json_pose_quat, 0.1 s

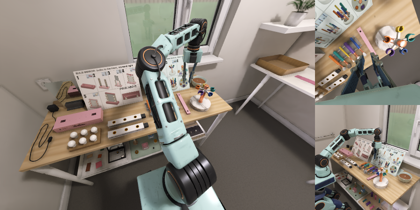R 505 -264 234, -6 0 -100, -37 -93 2, 26. Base. Head -18 47. Camera -4 110 623, 65 -21 -73, -31 -95 0
{"arm": {"position": [0.505, -0.264, 0.234], "rotation": [0.005, 0.981, -0.191, -0.031], "gripper": 0.026}, "base": [0.000, 0.000, 0.000], "head": [-0.318, 0.814]}

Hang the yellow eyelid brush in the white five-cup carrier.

{"arm": {"position": [0.523, -0.219, 0.219], "rotation": [0.000, 0.988, -0.148, -0.043]}, "head": [-0.316, 0.815]}
